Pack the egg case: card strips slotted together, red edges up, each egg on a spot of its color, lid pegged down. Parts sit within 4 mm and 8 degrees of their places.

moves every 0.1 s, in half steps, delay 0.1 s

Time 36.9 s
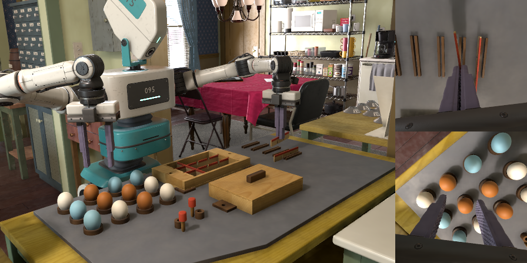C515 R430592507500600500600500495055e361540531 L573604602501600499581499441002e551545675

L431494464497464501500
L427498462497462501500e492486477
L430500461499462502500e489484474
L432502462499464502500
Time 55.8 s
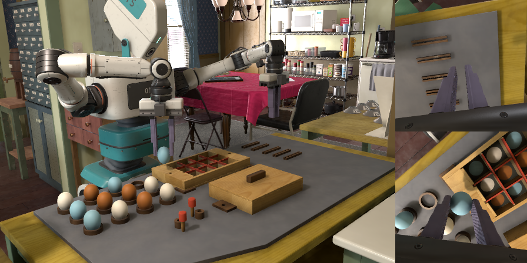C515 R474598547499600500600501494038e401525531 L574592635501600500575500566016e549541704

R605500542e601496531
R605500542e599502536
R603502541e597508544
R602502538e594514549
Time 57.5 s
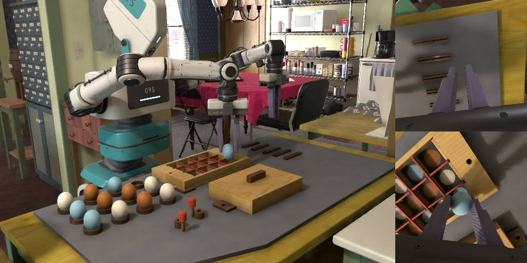C515 R523605567500600500600500494038e449532553 L574592635500600500575500566016e549541704

R500526500
R500520500
R500512500
R500504500500498500517
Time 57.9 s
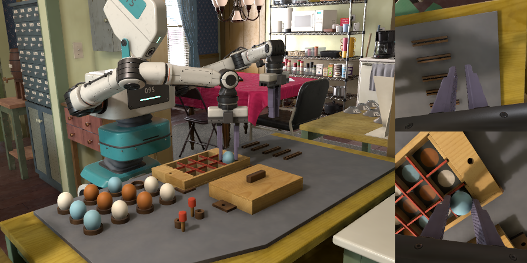C515 R523611567500600500600500494038e450535552 L574592635500600500575500566016e549541704

hold
R500500500
hold
hold
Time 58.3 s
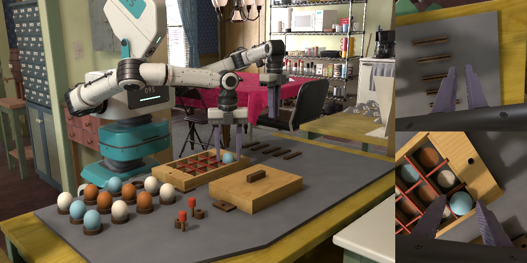C515 R523612567500600500600500495055e450535552 L574592635500600500575500566016e549541704

hold
R500486500
R496470498
R481456488
R462452473
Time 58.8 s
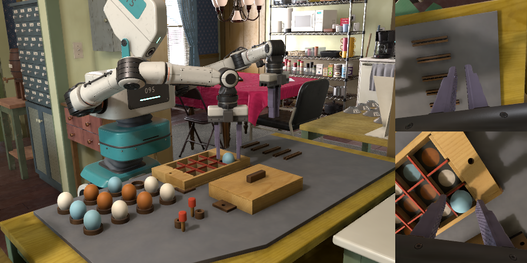C515 R523608566500600500600500495055e449534552 L574592635500600500575500566016e549541704

R442468456e441470462
R425488445e427478450
R418498441e420488446
R416500440e417492452
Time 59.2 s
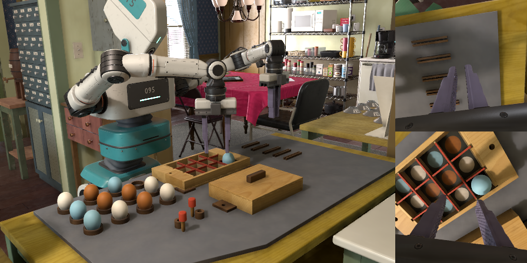C515 R511602558500600500600500495055e437528544 L574592635500600500575500566016e549541704

R416502440e418496459
R418500441e418498463
R418500441e418504468
R418500441e416506474
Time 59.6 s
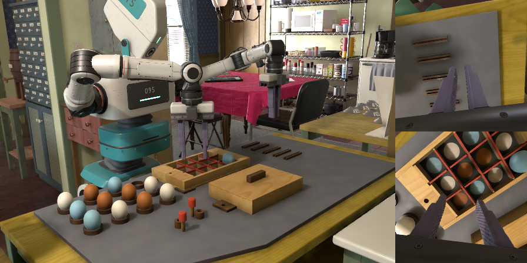C515 R492602544501600500600499495055e418527533 L574592635500600500575500566016e549541704

R418500441
R418500441
R422502443
R428506448
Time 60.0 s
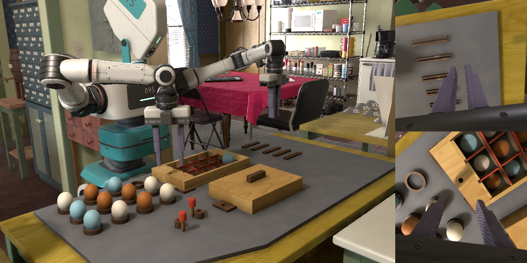C515 R475602531501600500600499495055e399529528 L574592635500600500575500566016e549541704

R449512464
R472518481
R489512492e493500501
hold
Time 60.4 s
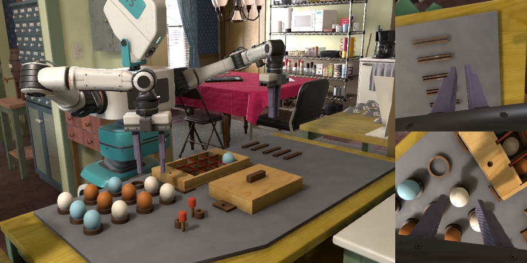C515 R463605522500600500600500495055e387533526 L574592635500600500575500566016e549541704

hold
R502500501500502500500
R501500498
R501504498
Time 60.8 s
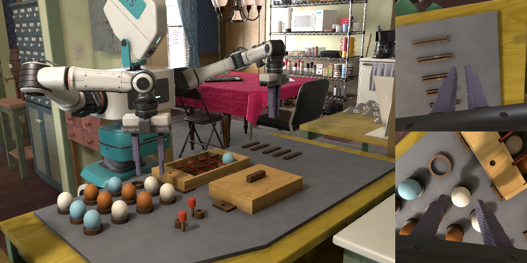C515 R463605522500600500600500494055e388533526 L574592635500600500575500566016e549541704

R500522500
R499538502
R500540500
R500532500500500500482
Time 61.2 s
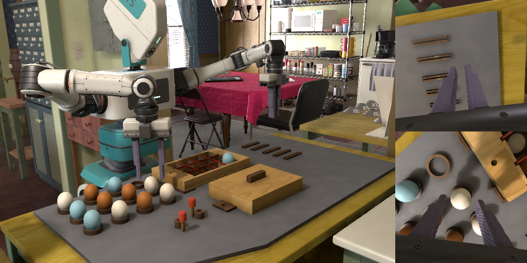C515 R463609522500600500600500494055e388535526 L574592635500600500575500566016e549541704

R500518500
R500506500
hold
hold
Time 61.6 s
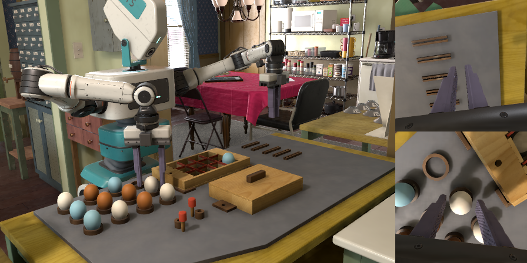C515 R463614522500600500600500494049e388536525 L574592635500600500575500566016e549541704

R500500500500500500496
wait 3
R500484500
R500462500
R504430505e501470512
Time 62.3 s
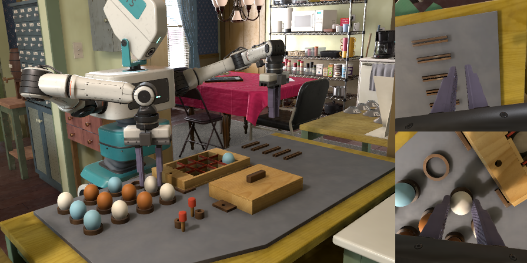C515 R463612522500600500600500494039e388536525 L574592635500600500575500566016e549541704

R513414514e512460515
R539432538 L500500500
R562464562
R575488576
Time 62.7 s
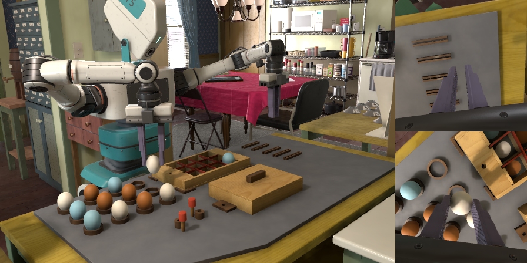C515 R467597526500600500600500494039e391529528 L574592635501600500575500566016e549541704

R578498580e579476521
R578500580e581478527
R578500580e582484530
R578500580e582488532
